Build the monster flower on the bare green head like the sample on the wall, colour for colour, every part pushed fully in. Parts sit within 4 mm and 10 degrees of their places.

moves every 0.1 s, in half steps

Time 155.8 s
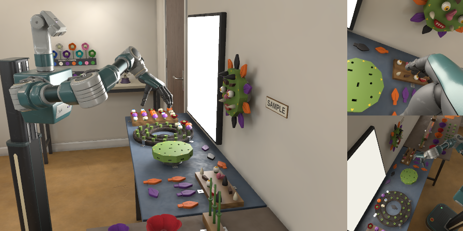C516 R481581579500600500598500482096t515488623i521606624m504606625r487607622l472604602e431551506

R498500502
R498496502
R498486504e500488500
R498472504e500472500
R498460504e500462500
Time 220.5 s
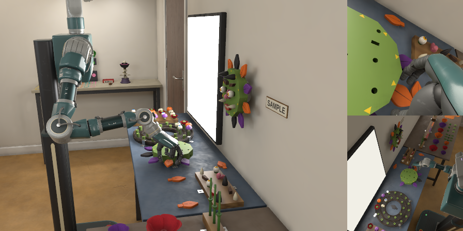C516 R494640565499600501599501489056t514511624i524582626m506582626r490541559l478541553e391597544

R500476498r500500504l501499503
R504458484498510500500t500499500r500500504l500500503
R510444462498522500500l500500502
R520444430500540500500r500500502
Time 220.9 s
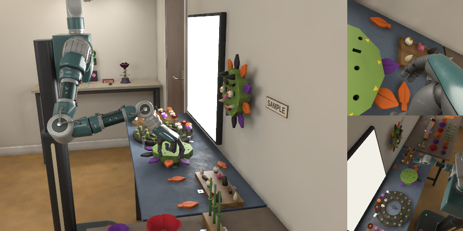C516 R496630559499600500597501478062t515508624i524585626m506585625r490541564l478540557e393596543

R528454402500556500500i499500500r500500502
R532472384498564500500l501500501
R534488378498568500500
R534500376498570500500r500499501
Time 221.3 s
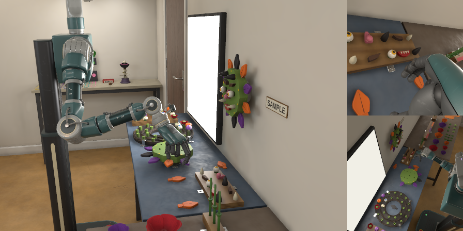C516 R503625534499600501576501435062t515508624i523585626m506585625r490541565l479540559e402597545

R534508376498572500500l500499501
R534526378496570500500
R532546382496566500500
R526568402496556500500
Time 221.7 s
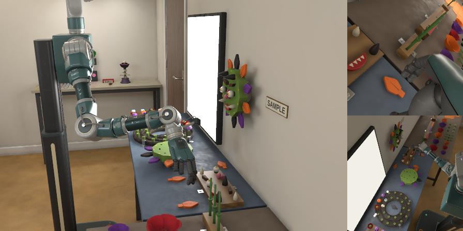C516 R511633508499600501536501407062t515508624i523585626m506585625r490540566l478539559e418597548

R520580428496542500500
R510574460498524500500
R502558484498510498500
R498532498
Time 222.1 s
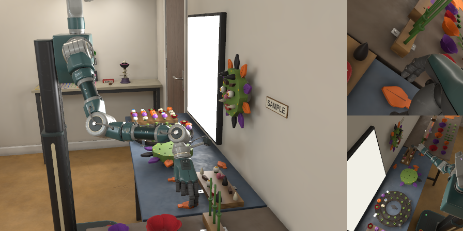C516 R513647500499600501521501402062t515508624i523585626m506585625r490540566l478539559e428595552

R496510502
R498498500498500500500
hold
R498498502
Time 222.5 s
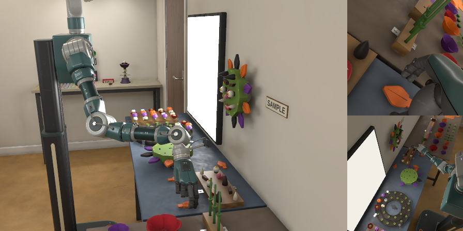C516 R513647500500600500520500402062t515508624i523585626m506585625r490540566l478539559e428595552

R498500502t500503500i500498500m500497500
R498510502t500508500i500492500m500491500
R498520502t500512500i500489500m500488500
R498516502t500511500i500488500m500488500
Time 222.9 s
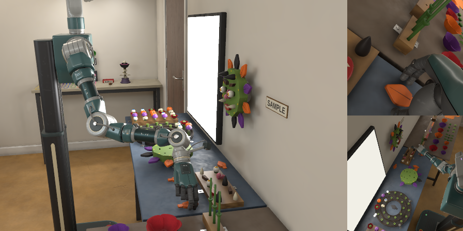C516 R513650500499600500521500402045t515517625i523577626m506576626r490540566l478539559e428596553

Rt500510500i500488500m500489500
R498498502500500498500t500508500i500495500m500494500
Rt500499500i500498500m500499500
Rt501504499i500499499m500497498r500500499
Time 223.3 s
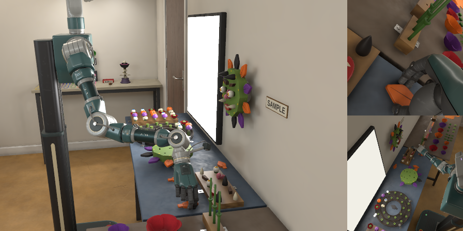C516 R514651500500600500521500402035t515521625i523570626m507571626r490540566l478539559e428596553

Rt501509498i500495499m500494498r500500497l501501498
R498488502t501514496i499494498m500493497
R498474502t501513497r500500497l501501497
R498456506t500514497i499493499m499491498r500500497e496492486
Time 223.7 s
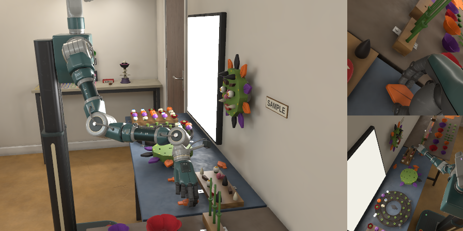C516 R514647500500600500520500402032t515522624i523569625m507569625r490540563l479540557e428596552

R498442514500498500500l501500498
R500434540500494500500r500500497l500500498
R502434570500490500500l500500498
R504442600500484500500
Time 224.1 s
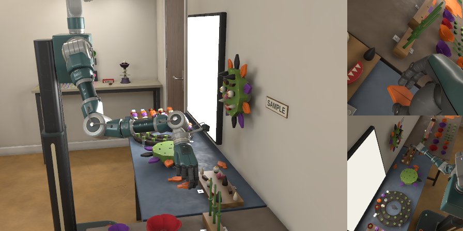C516 R514634511501600499526499403031t515522624i523566625m506569626r490540560l478540554e425596552

R506452616500482502500m500491497r500501497l500501498
R506470626500482502500
R508486628500482500500
R506496628502480500500t500514497i500496499r500501498l500501498e500518536
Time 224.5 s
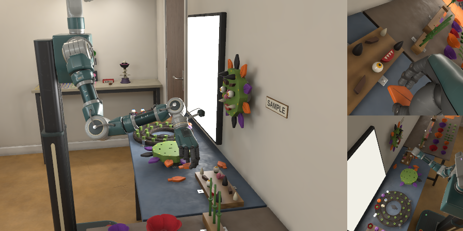C516 R516629538500600499539499408031t515522624i523566625m506569626r490541557l478541552e424601559

R506498628502480500500t500512498i500497499m500492497e504516536
R506498628500482500500t500514497m500491497r500501499e508516542
R508498628500482500500t500512498m500492497r500502499e512514546
R508498628502480500500e514512548
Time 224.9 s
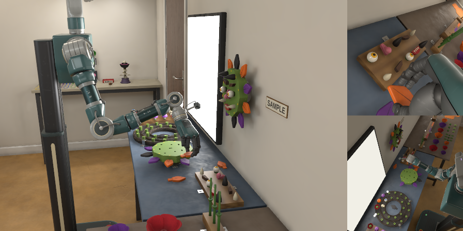C516 R518629565500600499551499414031t515522624i524566625m506569626r490543556l478542551e425604568

R506500628502480500500e516510550
R506500626500482500500e518508552
R506498626500482500500e520504554
R508498628502480500500
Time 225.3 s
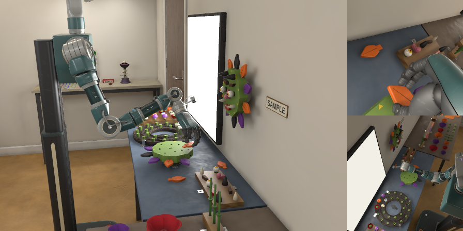C516 R519628592500600499563499422031t515522624i524566625m506569626r490543555l478542551e429606579

R506500626502480500500
R506502614500484500500
R504506600500486500500
R502520570500490500500
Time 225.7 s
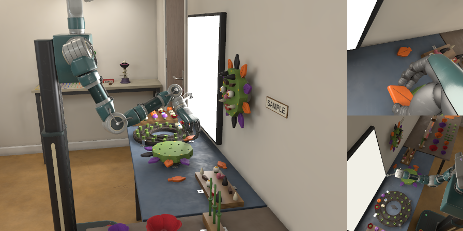C516 R521630615500600499572500430031t515522624i524566625m506569626r490543555l478542551e433606592

R500536540502494500500e500500510
R498544516e500500488
R498544504500498498500e502498478
R498528500e502498484
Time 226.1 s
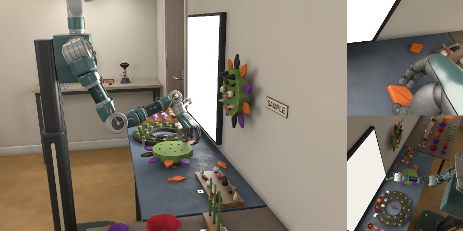C516 R521639619500600499573499432031t515522624i524566625m506569626r490543555l478542551e433606591

hold
hold
hold
R500498502500496502500e508496492
R502500502498494502500e514492486
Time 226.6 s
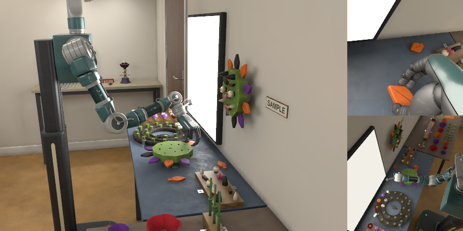C516 R521639619500600500574500433031t515522624i524566625m506569626r490543555l478542551e433606590

R502500500498494502500e516492482
R500500500498494502500t499512497m501492497e512492484
Re508494490
hold
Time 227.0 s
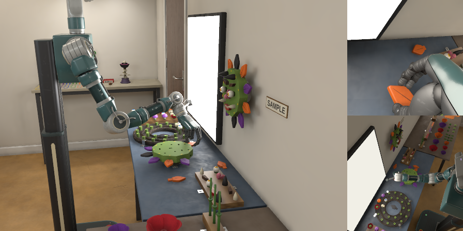C516 R522640618498600498577500436031t514522624i524566625m507569626r490543555l478542551e435604587

hold
R498498502498502500500
R498498500498502502500
R494498498
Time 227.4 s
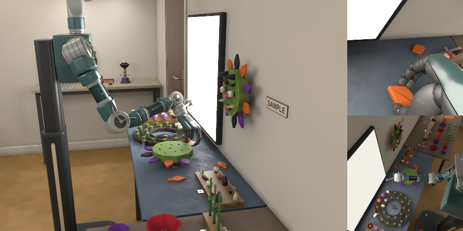C516 R522639618498600497576500435031t514522624i524566625m507570626r490543555l478542551e436604587

R492500496
R492500496
R494498496
R494498498
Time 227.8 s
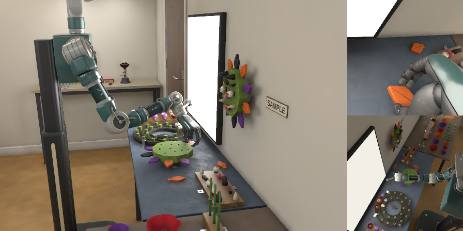C516 R521640617498600497576500435031t514522624i524566625m507569626r490543555l478542551e435604586

hold
Rt501512498i499498500
hold
R498498500
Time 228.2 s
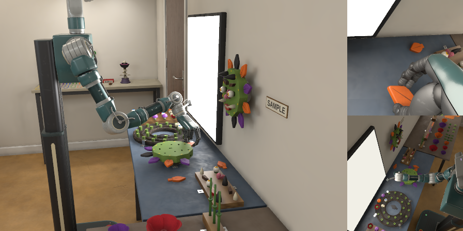C516 R520640617498600497576500435031t514522624i523566625m507570626r490543555l478542551e435604586

R492498494
R486498488
R484500488
R488498490
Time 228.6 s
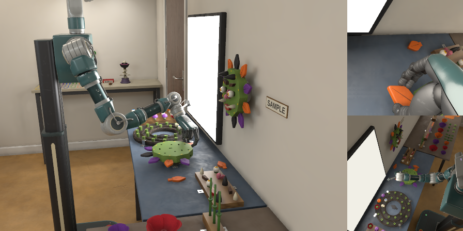C516 R518640615498600497576500435031t515522624i523566625m507569626r490543555l478542551e433605584

R492498494
hold
Rt500514497i499496499m499491497
Rm499490497
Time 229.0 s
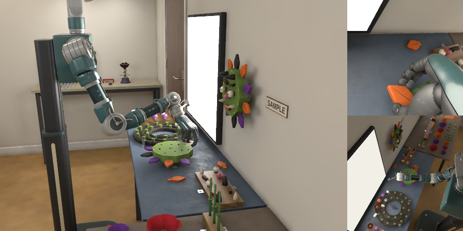C516 R518639614498600497576500435031t516522624i523567625m507569626r490543555l478542551e432605583

Rt500511498i500497499m499493498
Rt500504499i500499499m500497499
Rt500499500i500501500m501500500
Rt500498500i500501500m501501500
Rt500498500i500502500m500502500
Rt499498500i500503500m500503500
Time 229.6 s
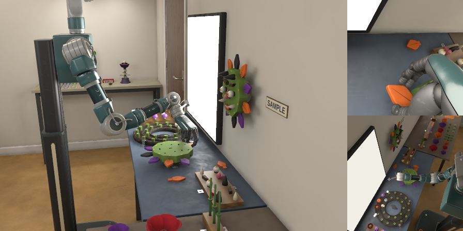C516 R518639614498600497576500435035t516520624i524569625m507571626r490543555l478542551e432605583

R498498502t499495500i500508500m500506500r500499501l500499501
Rt499490500i500513500m500510500r500499502
R498496502t500489500i500514500m499512499r500498506l501498505
R498488502t500493500r500499504l501499503
